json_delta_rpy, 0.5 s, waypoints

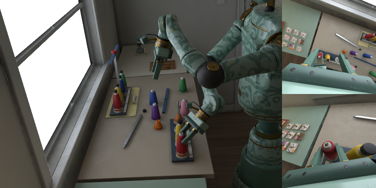R 435 190 105, 71 30 -64, 39 -92 1, 41. L 528 149 415, 34 4 -94, 9 -100 -1, 66. Base. Camera 453 1366 936, 11 -89 -45, -99 -6 -11

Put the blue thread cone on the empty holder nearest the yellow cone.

{"right": {"position": {"x": 0.3, "y": -0.4, "z": 7.8}, "rotation": {"roll": -0.1, "pitch": 0.1, "yaw": 0.0}, "grip": 0.49}, "left": {"position": {"x": 0.1, "y": 0.1, "z": -0.1}}}
